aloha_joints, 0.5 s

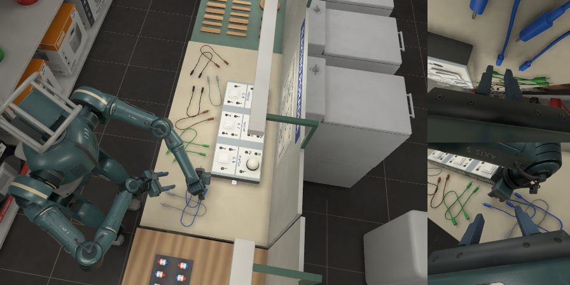R joints 88 24 -105 119 -151 49 73, 438 79 170, 53 60 -61, 75 -66 1, 59. L joints 84 4 -128 47 -90 96 -29, 533 223 40, -19 66 -72, -96 -29 -1, 23. Torso joints 408. Base. Camera 771 -381 1572, -13 45 -88, 94 34 3
[1.468, 0.067, -2.226, 0.825, -1.575, 1.678, -0.504, 0.21, 1.536, 0.416, -1.837, 2.072, -2.634, 0.851, 1.271, 0.54, 0.408, 0.000, 0.000, 0.000]

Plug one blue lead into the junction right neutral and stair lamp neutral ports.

[1.441, 0.055, -2.230, 0.777, -1.578, 1.668, -0.519, 0.21, 1.537, 0.415, -1.837, 2.072, -2.633, 0.852, 1.271, 0.54, 0.408, 0.000, 0.000, 0.000]
